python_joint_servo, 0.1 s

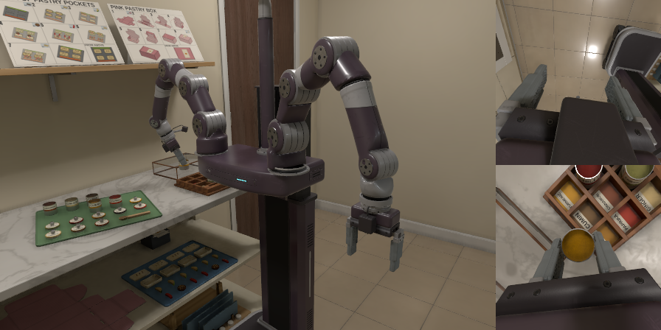R joints 92 32 22 98 -32 46 -38, -37 -534 108, -37 21 -91, 49 87 1, 47. L joints 72 23 28 103 0 26 -72, 173 527 97, 0 0 -100, 0 -100 0, 94. Torso joints 766. Base. Camera 885 858 542, -67 -69 -27, -71 71 -4
right.servo_j([1.610, 0.550, 0.384, 1.703, -0.552, 0.797, -0.656])
right.gripper.move(0.047)
left.servo_j([1.249, 0.402, 0.486, 1.799, 0.001, 0.457, -1.250])
left.gripper.move(0.094)
torso.move(0.766)
base.move(0.000, 0.000, 0.000)

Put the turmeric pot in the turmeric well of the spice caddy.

right.servo_j([1.730, 0.596, 0.360, 1.641, -0.521, 0.848, -0.649])
right.gripper.move(0.037)
left.servo_j([1.248, 0.403, 0.486, 1.799, -0.001, 0.456, -1.247])
